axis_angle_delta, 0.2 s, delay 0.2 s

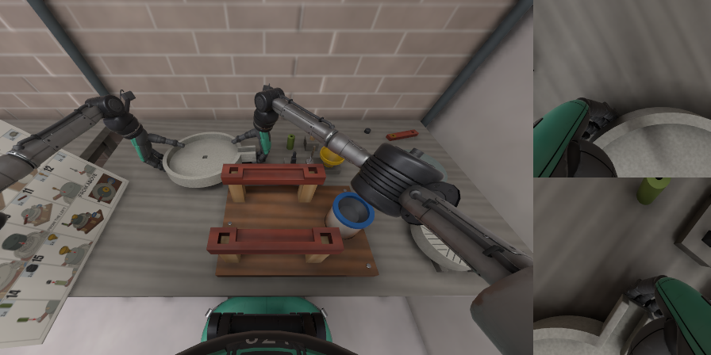R 633 75 61, 6 77 -64, 2 -64 -77, 87, tips 15 -5 124, 22 102 124, 4 93 125, -13 94 122, -27 97 106. L 611 323 59, 14 -76 -63, 6 -63 78, 88, tips 15 5 125, 21 -102 124, 4 -94 125, -12 -94 122, -27 -98 106. Base. Head 0 42. Camera 167 2 512, 60 0 -80, 0 -100 0

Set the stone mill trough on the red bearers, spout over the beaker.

right position: -1.6 0.7 7.9; rotation: 0.37 -0.04 -0.93 3.7; gripper: 7.3; thumb: 0.0 0.0 0.0; index: -0.1 -2.8 0.3; middle: 0.0 -0.3 0.0; ring: 0.1 -0.6 0.1; little: 0.0 0.2 -0.1
left position: 0.4 -1.8 8.1; rotation: -0.25 -0.27 -0.93 4.3; gripper: 7.3; thumb: 0.0 0.0 0.0; index: -0.1 3.0 0.2; middle: 0.0 0.5 0.0; ring: 0.1 0.6 0.1; little: 0.0 -0.1 -0.1
base: 0.0 0.0 0.0
head: 0.2 0.0
